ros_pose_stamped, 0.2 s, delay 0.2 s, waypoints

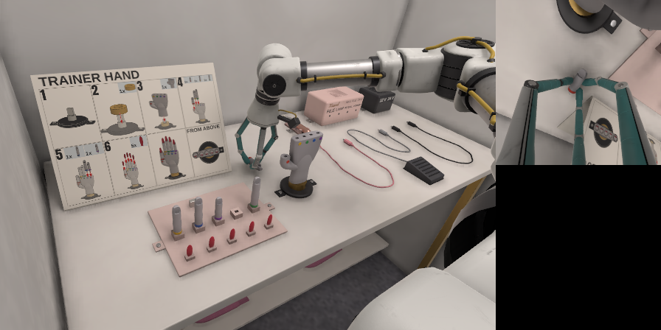R 662 -263 30, 14 1 -99, -5 100 0, 17, tips 0 -18 199, 11 8 198, -10 8 198. Camera 68 182 525, 67 -48 -56, -54 -84 8
pose: {position: {x: 0.6621, y: -0.2625, z: 0.0299}, orientation: {x: -0.024, y: 0.997, z: 0.001, w: 0.070}}
gripper: {position: 0.0171}
thumb: {thumb_x: 0.0000, thumb_y: -0.0183, thumb_z: 0.1995}
index: {index_x: 0.0108, index_y: 0.0083, index_z: 0.1975}
middle: {middle_x: -0.0099, middle_y: 0.0082, middle_z: 0.1980}

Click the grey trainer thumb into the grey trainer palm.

pose: {position: {x: 0.6484, y: -0.2655, z: 0.1199}, orientation: {x: 0.088, y: 0.989, z: 0.069, w: 0.100}}
gripper: {position: 0.0024}
thumb: {thumb_x: 0.0000, thumb_y: -0.0013, thumb_z: 0.1942}
index: {index_x: 0.0070, index_y: -0.0060, index_z: 0.1935}
middle: {middle_x: -0.0063, middle_y: -0.0051, middle_z: 0.1943}
